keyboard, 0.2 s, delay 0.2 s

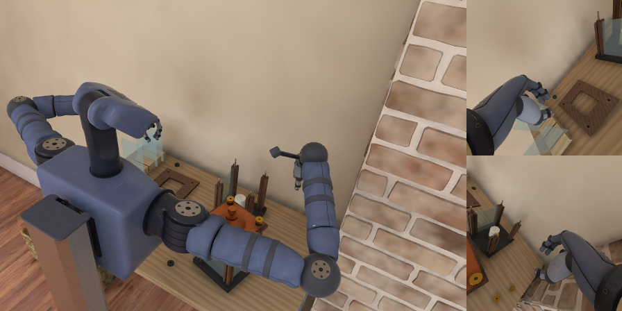R 262 790 921, 1 100 6, 19 -6 98, 38, tips 15 21 124, 24 73 126, 6 74 126, -10 40 66, -21 39 59. L -263 913 1283, 7 100 2, -77 7 -64, 17, tips 15 -31 124, 24 -63 126, 6 -63 125, -10 -40 66, -21 -39 60. Base. Camera 1994, 4 61 79, 100 -7 0

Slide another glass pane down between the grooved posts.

L> a33 f16 w16 q7 x1
